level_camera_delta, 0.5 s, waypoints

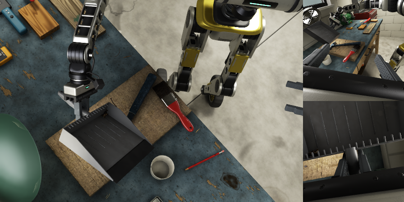R -69 1133 359, 6 66 -75, -54 -61 -58, 22. L 585 1018 423, -93 22 28, 35 40 85, 110. Camera 1330, 13 93 35, 99 -14 0

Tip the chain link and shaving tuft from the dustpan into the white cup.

R537489432516494522478 L500500500500500500500
